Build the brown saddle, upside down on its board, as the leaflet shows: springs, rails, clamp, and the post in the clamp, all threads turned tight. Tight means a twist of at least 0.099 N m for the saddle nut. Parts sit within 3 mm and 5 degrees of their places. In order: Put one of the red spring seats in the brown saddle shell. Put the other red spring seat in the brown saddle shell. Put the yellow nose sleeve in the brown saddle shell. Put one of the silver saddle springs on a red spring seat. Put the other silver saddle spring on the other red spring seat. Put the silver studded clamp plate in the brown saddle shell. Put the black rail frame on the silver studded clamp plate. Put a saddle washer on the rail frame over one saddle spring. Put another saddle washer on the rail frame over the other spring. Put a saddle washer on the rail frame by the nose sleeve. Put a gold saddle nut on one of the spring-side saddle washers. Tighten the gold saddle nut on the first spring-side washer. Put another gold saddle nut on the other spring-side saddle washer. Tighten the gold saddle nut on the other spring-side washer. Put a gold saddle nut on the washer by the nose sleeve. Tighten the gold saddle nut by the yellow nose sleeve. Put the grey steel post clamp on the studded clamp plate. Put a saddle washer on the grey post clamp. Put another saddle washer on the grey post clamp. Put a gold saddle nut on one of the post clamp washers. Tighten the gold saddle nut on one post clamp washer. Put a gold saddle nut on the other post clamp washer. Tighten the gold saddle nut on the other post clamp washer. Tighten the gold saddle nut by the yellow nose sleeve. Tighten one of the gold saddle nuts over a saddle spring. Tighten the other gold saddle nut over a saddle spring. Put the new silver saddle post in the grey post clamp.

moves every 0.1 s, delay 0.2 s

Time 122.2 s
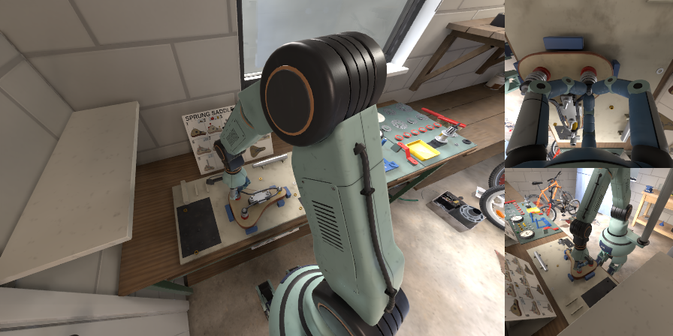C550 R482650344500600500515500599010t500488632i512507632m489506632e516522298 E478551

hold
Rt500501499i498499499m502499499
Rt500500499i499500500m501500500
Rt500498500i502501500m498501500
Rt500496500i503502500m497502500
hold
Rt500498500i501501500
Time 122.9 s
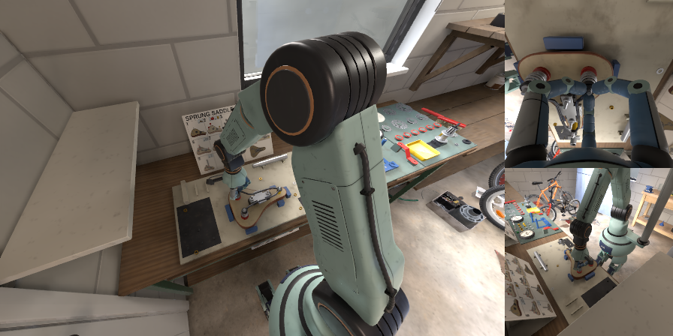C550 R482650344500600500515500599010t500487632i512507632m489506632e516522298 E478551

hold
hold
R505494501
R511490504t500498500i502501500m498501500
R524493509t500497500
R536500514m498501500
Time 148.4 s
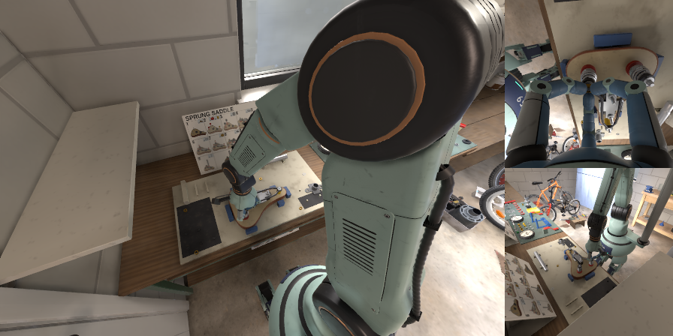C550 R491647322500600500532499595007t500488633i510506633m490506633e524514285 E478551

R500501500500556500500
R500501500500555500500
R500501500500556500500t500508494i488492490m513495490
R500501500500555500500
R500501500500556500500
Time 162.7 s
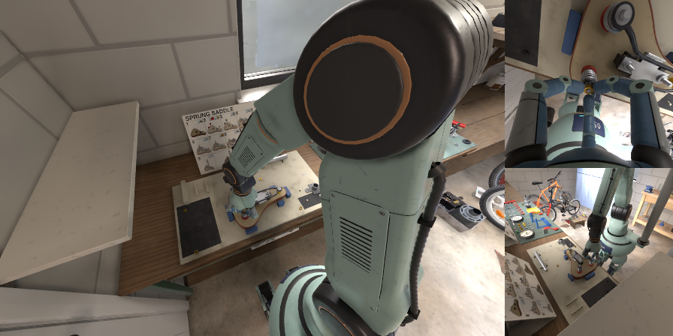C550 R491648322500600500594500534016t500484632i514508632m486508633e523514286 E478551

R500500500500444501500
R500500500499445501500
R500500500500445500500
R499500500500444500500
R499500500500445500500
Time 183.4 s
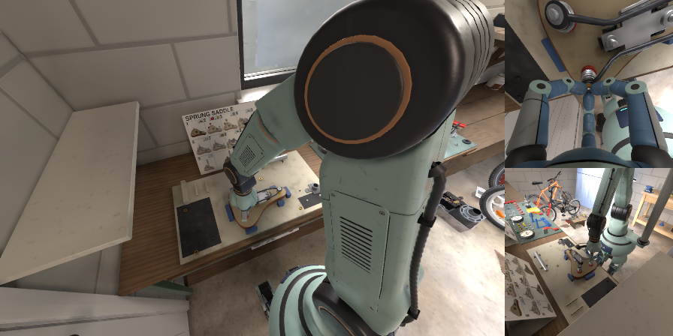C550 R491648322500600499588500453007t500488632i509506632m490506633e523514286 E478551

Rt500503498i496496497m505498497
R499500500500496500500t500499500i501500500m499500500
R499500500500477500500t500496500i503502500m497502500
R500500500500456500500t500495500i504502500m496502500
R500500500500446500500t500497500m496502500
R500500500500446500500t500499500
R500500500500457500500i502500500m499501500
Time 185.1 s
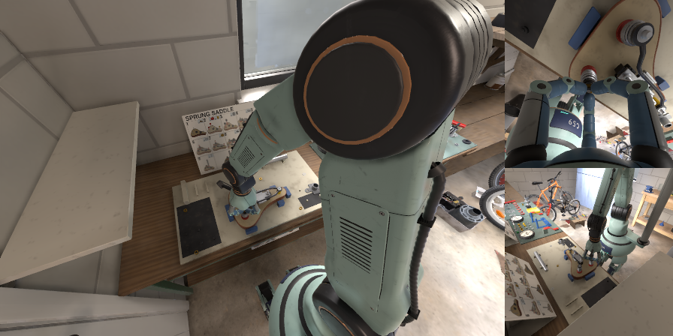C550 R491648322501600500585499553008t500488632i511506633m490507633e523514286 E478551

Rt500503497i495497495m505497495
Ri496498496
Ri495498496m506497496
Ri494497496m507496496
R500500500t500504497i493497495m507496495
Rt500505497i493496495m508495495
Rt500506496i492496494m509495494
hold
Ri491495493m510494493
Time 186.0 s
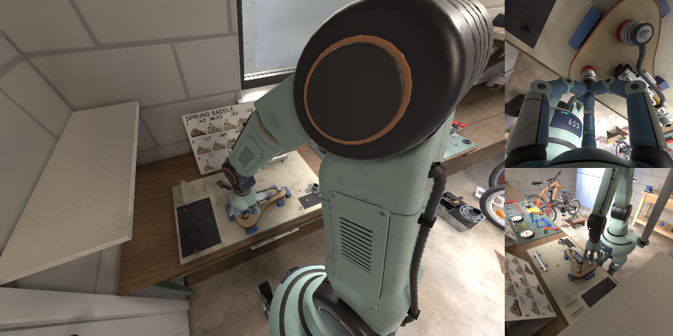C550 R491648322501600500585500553007t500488633i510505633m490506633e523514286 E478551

R500500500500501500500t500507495i490495492m511494492
R500500500500506500500
R500500500500511500500t500508494i489494491m512493491
R500500500500512500500t500509494i488493491m513493490
R500500500500513500500i487493490
R500500500500513500500t500509493m514492489
R500500500500513500500t500509494m513493490
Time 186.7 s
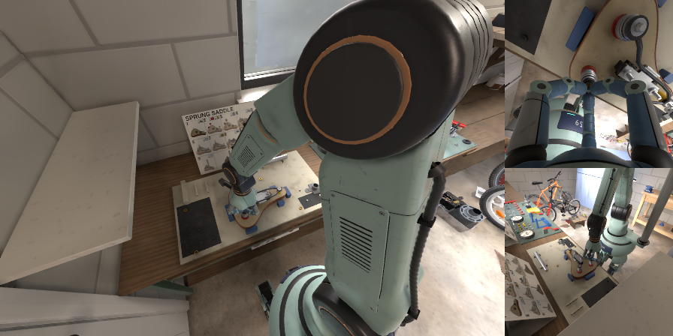C550 R491648322501600500591500542007t500488633i510505633m490506633e523514286 E478551

R500500500500513500500
R500500500500513500500
R500500500500513500500
R500500500501513500500
R500500500501513500500
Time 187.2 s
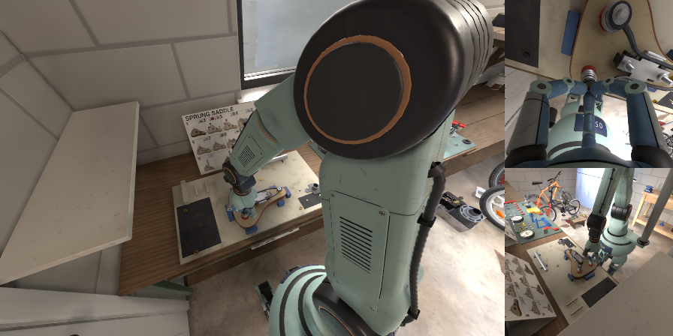C550 R491648322500600499598500518007t500488633i510505633m490506633e523514286 E478551

R500500500500513500500
R500500500500513500500
R500500500500513500500
R500500500500513500500
R500500500500513500500
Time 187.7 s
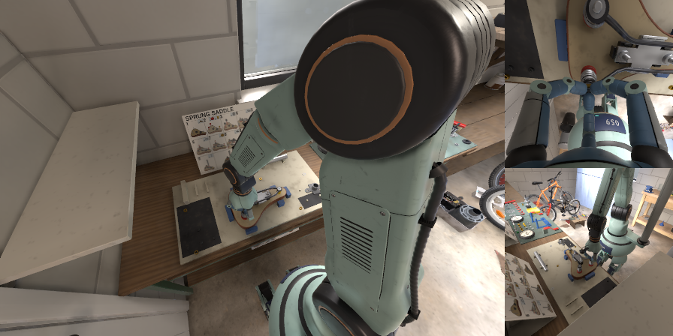C550 R491648322500600500600500493007t500488633i510505633m490506633e523514286 E478551

R500500500500513500500
R500500500500513500500
R500500500500513500500
R500500500500512500500
R500500500500508500500
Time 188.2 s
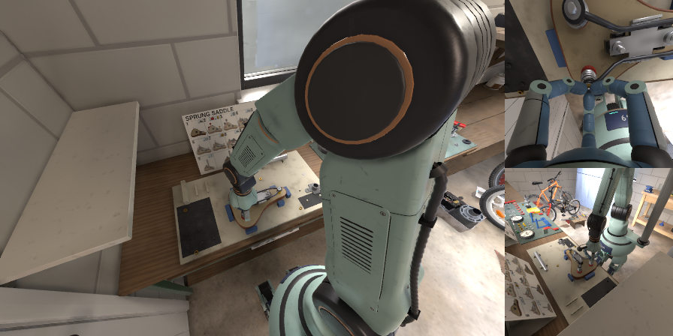C550 R491648322500600500595500468007t500488633i510505633m490506633e523514286 E478551

hold
hold
Rt500507495i491495493m510494492
R500500500500496500500t500502499i497498498m504498498
R500500500500477500500t500499500i501501500m499501500
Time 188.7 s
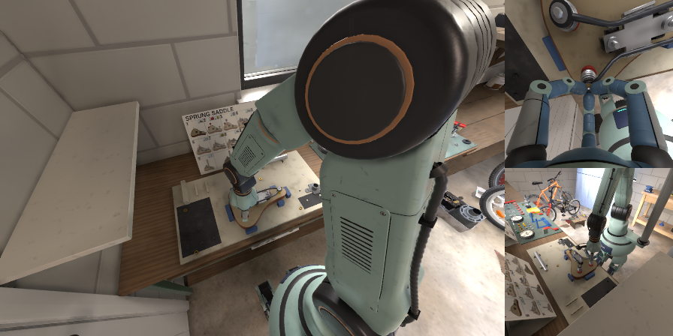C550 R491648322500600500590500457007t500488633i510505633m490506633e523514286 E478551

R500500500500456500500t500497500i503502500m497502500
R499501500500446500500t500495500i504502500m496503500
R500501500500447500500i504502500
R500500500500457500500t500498500m498501500
R500500500500469500500
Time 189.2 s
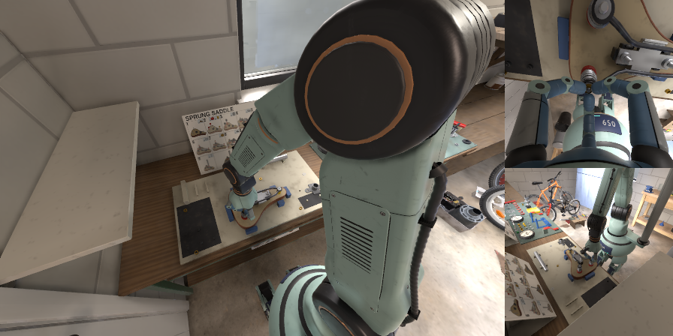C550 R491648322500600500599500511013t500486633i512507633m488507633e523514286 E478551

R500500500500483500500
hold
hold
Rt500506500i495497500m505497500
hold
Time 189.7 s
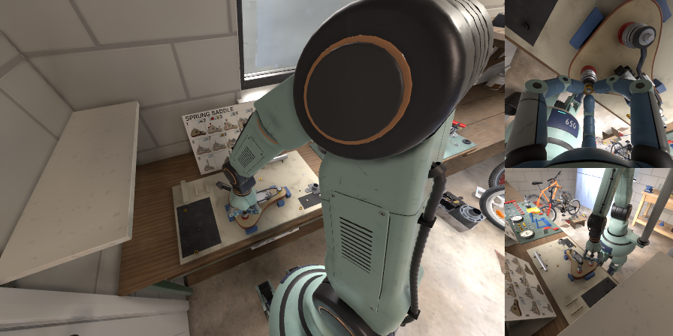C550 R491648322500600500582499557017t500483633i514508633m486508633e523514286 E478551

Rt500505500
Rt500500499i495497500m505497500
Rt500502498i496498497m504497497
Rt500504497i495497495m505497495
Ri495498495
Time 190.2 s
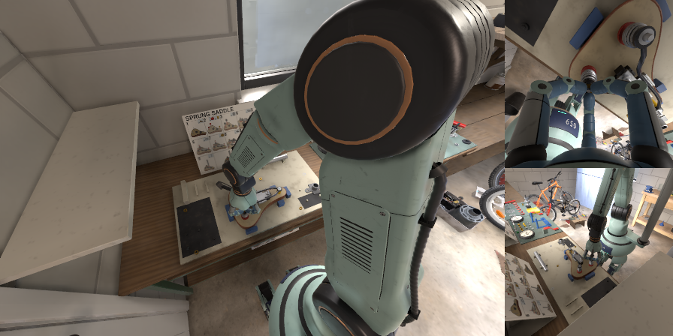C550 R491648322500600500582500557008t500488633i510506634m490506634e523514286 E478551

Rm506497496
Ri494496496m507496496
Rt500505497i493496495m507496495
Rm508496494
Rt500506497i492495494m509495494
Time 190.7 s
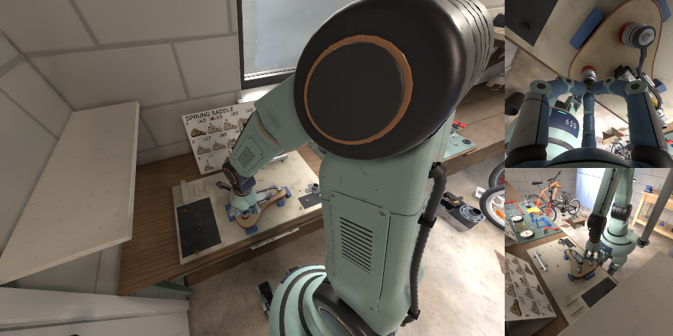C550 R491648322500600500582500557008t500488632i510506633m489506633e523514286 E478551

Rt500506496i491495493m510495493
hold
Rt500507495i490493492m511494491
R500500500500501500500
R500500500500506500500t500508494i489493491m513494490
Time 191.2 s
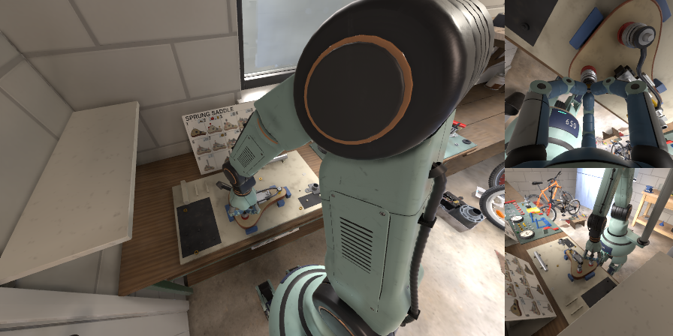C550 R491648322500600500582500557007t500488632i510506633m489506633e523514286 E478551

R500500500500511500500
R500500500500513500500t500509494i488492490m514493489
R500500500500513500500t500510493i487491489m515493488
R500500500500513500500
R500500500500513500500t500511493i486490488m516492487
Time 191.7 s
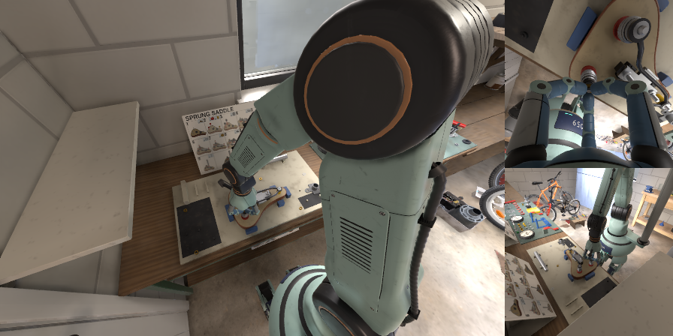C550 R491648322500600500589500545007t500488632i510506633m489506633e523514286 E478551

R500500500500513500500
R500500500500513500500t500512492i485490487m517491486
R500500500500513500500t500512491i484489485m518491484
R500501500500513500500
R500501500500513500500
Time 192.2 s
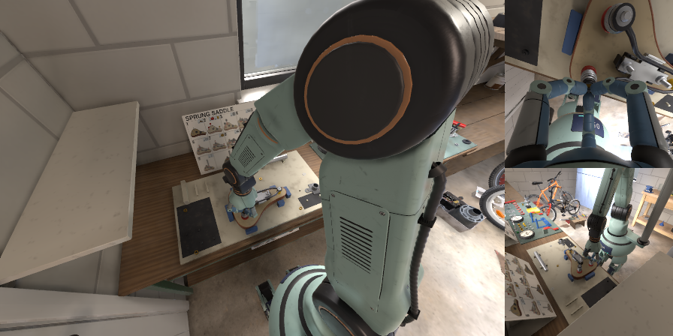C550 R491648322500600500598500522007t500488633i510506633m489506633e523514286 E478551

R500500500500513500500
R500500500500513500500
R500500500500513500500
R500500500500513500500
R500500500500513500500
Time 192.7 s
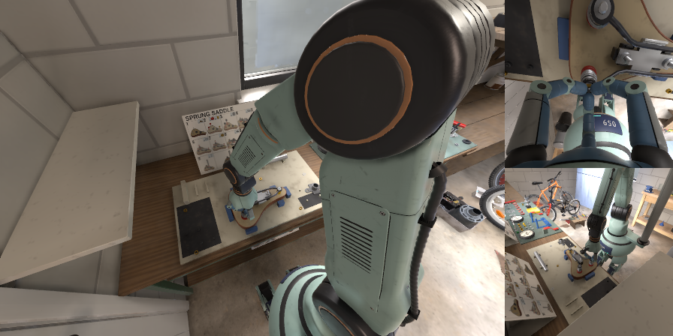C550 R491648322500600500600500498007t500488632i510506633m489506633e523514286 E478551

R500500500500514499500
R500500500500514499500
R500500500500513500500
R500500500500512500500
R500500500500508500500
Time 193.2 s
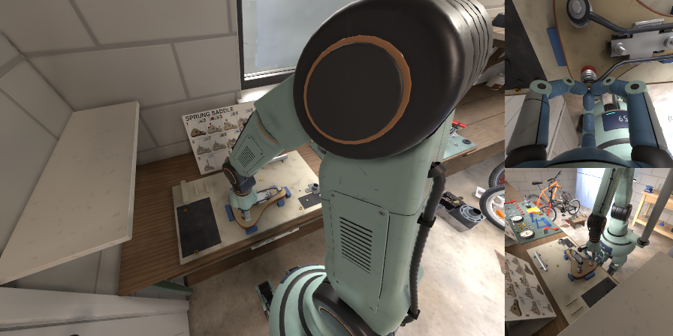C550 R491648322500600500596499473007t500488632i510506633m489506633e523514286 E478551

hold
hold
Rt500510493i488491489m515493488
R500500500500497500500t500503498i495497497m505497497
R500500500500477500500t500499500i501500500m499500500
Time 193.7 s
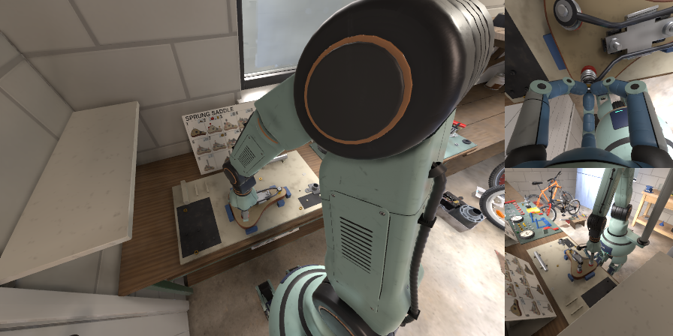C550 R491648322500600500592500462007t500488632i510506633m489506633e523514286 E478551

R500500500500456500500t500496500i503502500m497502500
R500501500500447500500t500495500i505502500m496503500
R500501500500445500500
R500500500499445500500
R500500500499445500500m500501500
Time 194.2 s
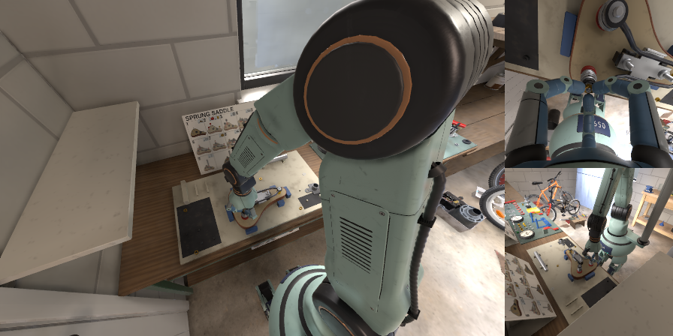C550 R491648322500600500597500525015t500484633i513508633m486507633e523514286 E478551

R500500500500445501500
R500500500500445501500
R500500500500445500500
R500500500500446500500
R500500500500444500500
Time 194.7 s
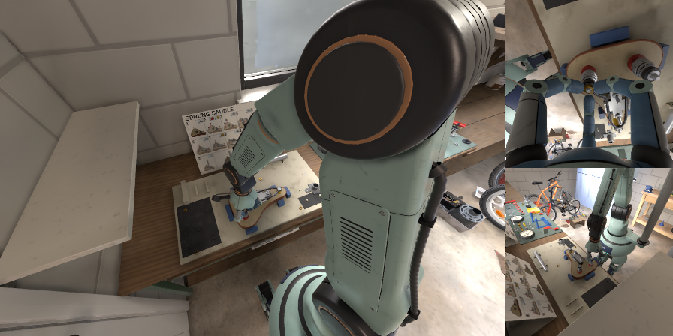C550 R491648322500600500527500596018t500483633i514508633m486509633e523514286 E478551

R500500500500445500500
R499500500500444500500
R499500500500445500500
R500500500500446500500
R501500500500446500500
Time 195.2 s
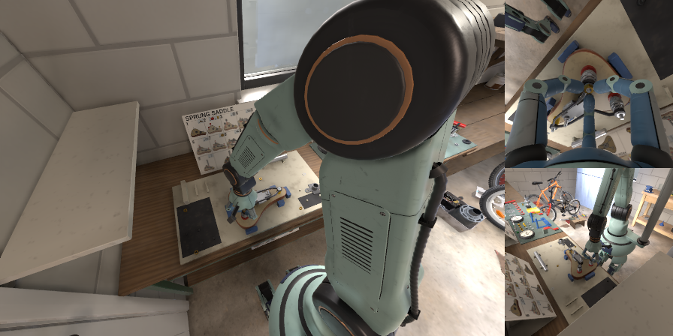C550 R491648322500600501429500571018t500483633i514508633m486509633e523514286 E478551

R500500500500444500500
R500500500500444500500
R500500500500445500500
R500500500500446500500
R500500500500445500500
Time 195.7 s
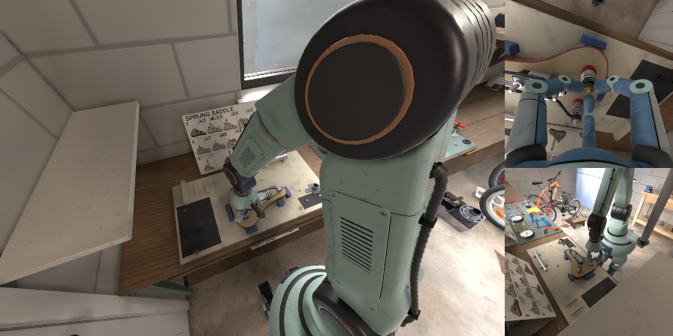C550 R491648322499600500403500475018t500483633i514508633m486509633e523514286 E478551

R500500500500444500500
R500500501500444500500
R500500500500446500500
R500500500500456500500
R500500500500469500500t500505500i495497500m505497500
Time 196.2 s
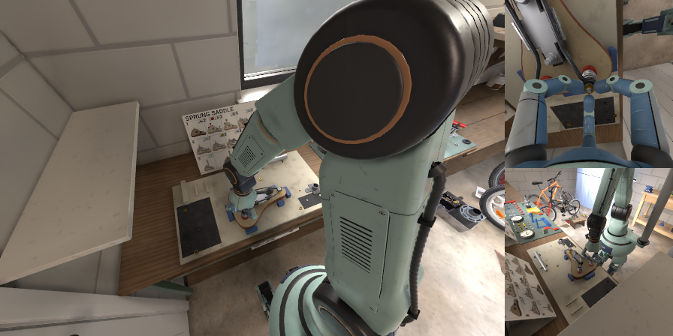C550 R491648322500600500473500404018t500483633i514508633m486509633e523514286 E478551

R500500500500483500500
Rt500505500
Rt500505500i495497499m505497499
Rt500504500i499500499m501499499
Rt500501498i496498497m504498497
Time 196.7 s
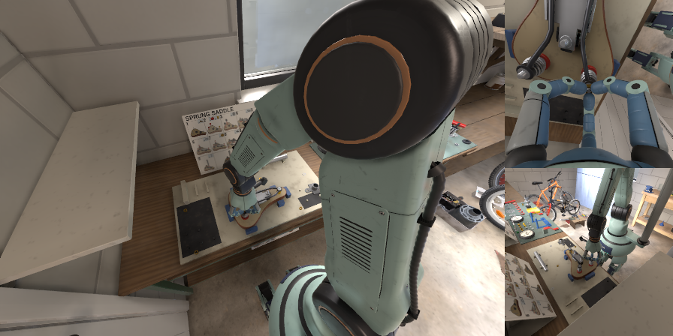C550 R491648322500600500513500401009t500488633i511506634m489506634e523514286 E478551

Rt500503496i494497495m506496495
R500501500500501500500t500502497
R500500500500506500500t500503498i494497496
R500500500500513500500t500504497i493496495m507496495
R500500500500526500500t500505497i492496495
R500500500500539500500i491496494m508495494
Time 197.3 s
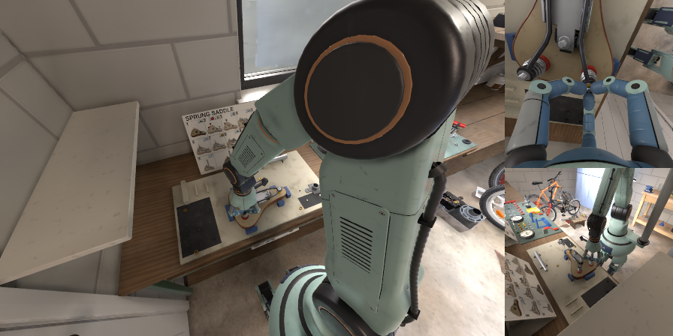C550 R491648322500600500509500400008t500488632i511506633m490506633e523514286 E478551

R500501500500548500500t500506496i489497494m508494494
R500501500500554500500t500507495i488497493m509492493
R500501500500556500500t500508495i487497492m509490492
R500501500500555499500
R500501501500556499500t500508494i487497492m509489491
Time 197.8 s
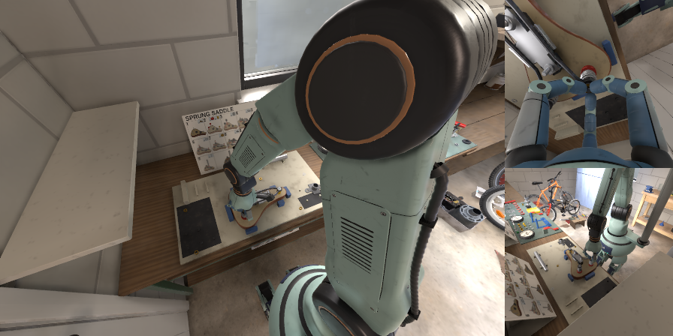C550 R491648322499600500431500427008t500488633i511504633m491509633e523514286 E478551

R500501501500556500500
R500501500500556500500t500510493i485497490m510487490
R500501501500553500500
R500501501500540500500t500511492i482500489m510483488
R500501501500526500500
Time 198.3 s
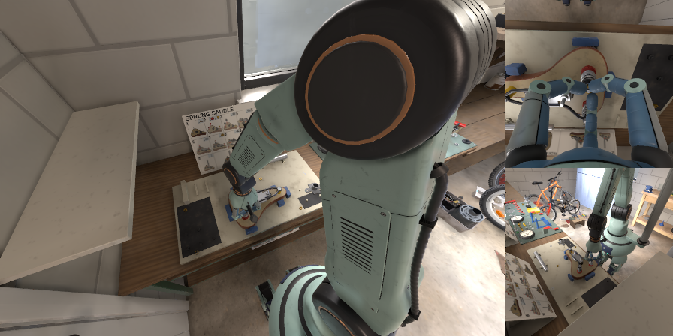C550 R491648322500600500403500522010t500488633i512501633m492511633e523514286 E478551

R500501501500520500500t500512491i480502488m509479487
R501500501500519500500
R501500501500519500500t500512490i479504487m509477485
R501500501500521500500
R501500502500534500500t500513490i480497485m515482484
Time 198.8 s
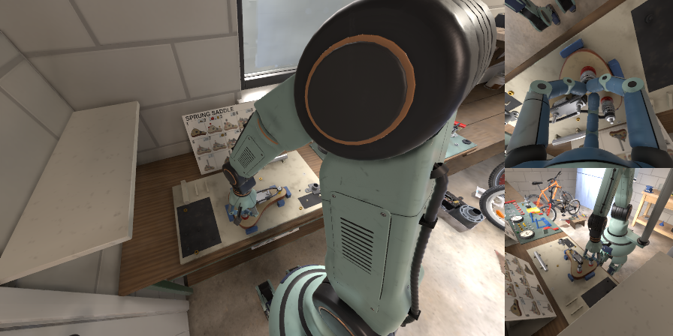C550 R491648322500600500424500565009t500489632i511498632m494513633e523514286 E478551

R501500502500545500500
R502500501500539500500
R501500501500526500500t500511493i483498488m506487492
R500501500500520500500m506487491
R500501500500517500500t500502503i495504503m494494505
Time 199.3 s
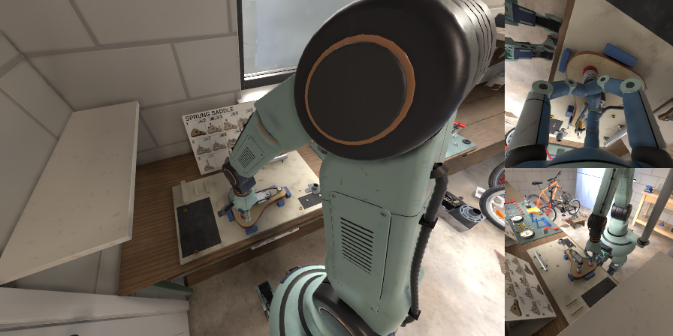C550 R491648322500600500476500597001t500492630i508498630m502508628e523514285 E478551

R500501500500510500500
Rt500503502i495504502
R500501500500499500500t500503498i493503497m499494500
R500501500500498500500t500508494i486499491m506491494
Rt500513489i480495484m513488487
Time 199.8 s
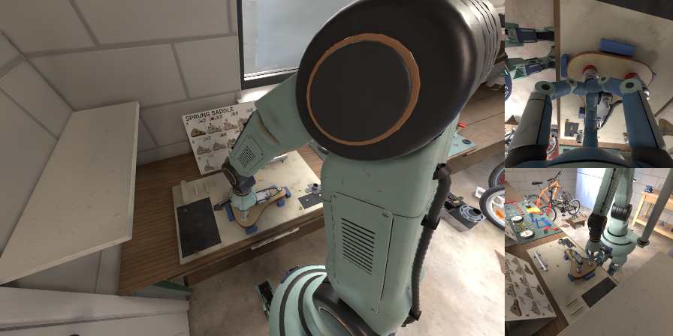C550 R490647322500600501497499600000t500492634i509498633m499506631e523514285 E478551

Rt500514489i479495483m514488486
Rt500513489m513488486
R500501501500501500500t500509492i483498488m509490490
R500501501500506500500t500505495i488501493m504493495
R500501500500511500500t500500498i494505498m498496499
R500501500500512500500t500500499i495506499m497496500
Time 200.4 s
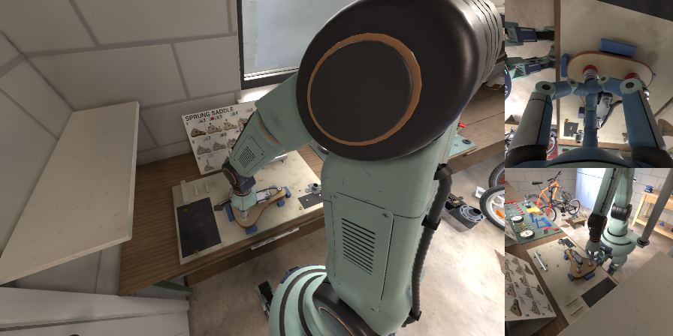C550 R491647322500600501496499600000t500493632i509498632m500505630e524514285 E478551

R500501501500513500500
R500501501500513500500
R500501501500513500500t500501498m499497500
R501501501500513500500
R501501501500513500500
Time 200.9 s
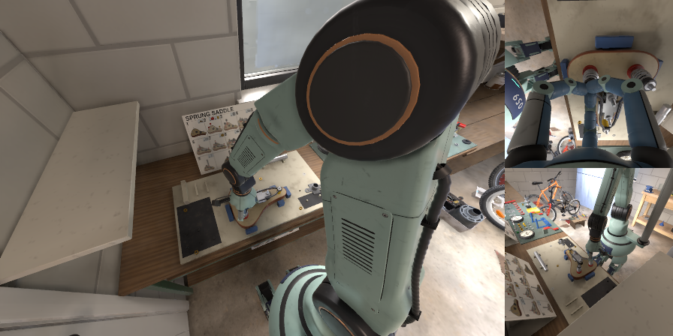C550 R490648322500600501517499599000t500491633i510499632m498504630e523514285 E478551

R501501501500513500500i495506498
R501501501500513500500t500502499
R501501501500513500500
R501500501500513500500
R501500501500512500500
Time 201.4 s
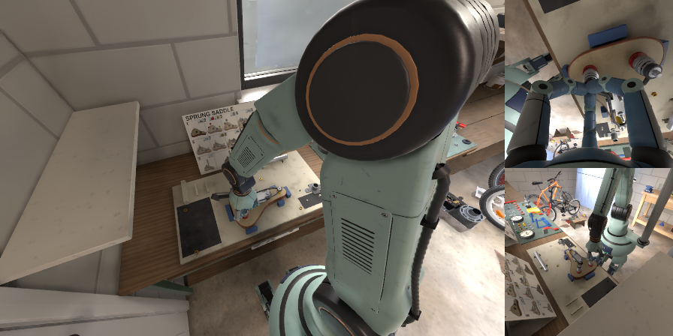C550 R491648322500600501543499590000t500490632i510499632m498503630e523514285 E478551

R501500502500513500500
R501500502500513500500
R501501501500513500500
R502501501500513500500
R502501501500513500500
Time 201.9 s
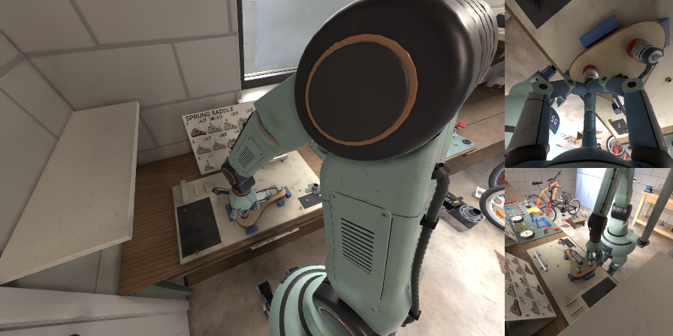C550 R490648322501600501564499577000t500490632i510499631m498503630e523514285 E478551

R502500501500513500500
R502500501499511500500
R502501501499506500500
R502501501500502500500
hold
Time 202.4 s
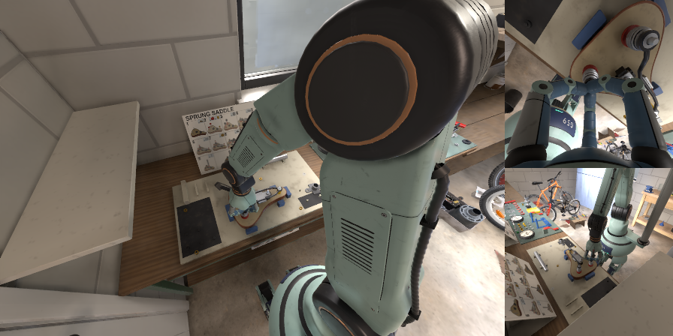C550 R490648322501600500580500560000t500490632i510498631m498503630e523514286 E478551

hold
R501500500500500500500
hold
R501500501
hold
